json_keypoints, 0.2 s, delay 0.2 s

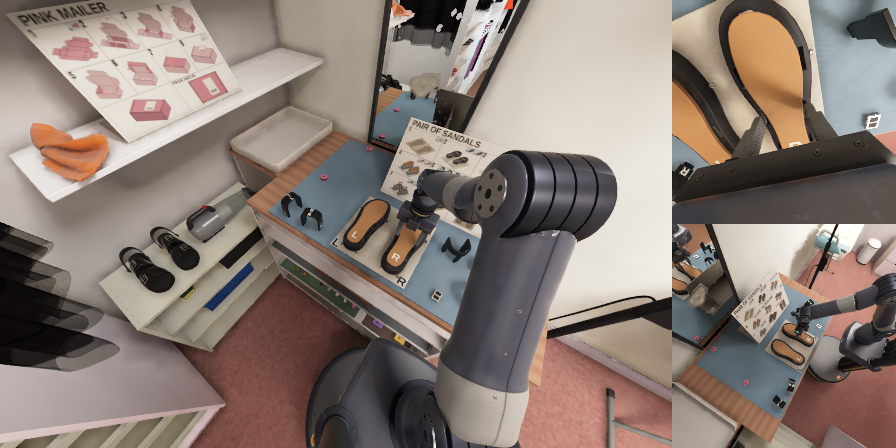R 477 235 79, -10 0 -100, -1 -100 0, 59. Base. Camera 1 197 707, 48 34 -81, 58 -82 0
{"arm": {"points": [488.2, 235.6, 198.4, 477.1, 274.8, 78.8, 476.5, 195.6, 79.1]}, "base": [0.0, 0.0, 0.000]}

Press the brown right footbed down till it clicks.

{"arm": {"points": [498.0, 235.5, 195.1, 498.1, 274.9, 75.0, 497.4, 195.7, 75.2]}}
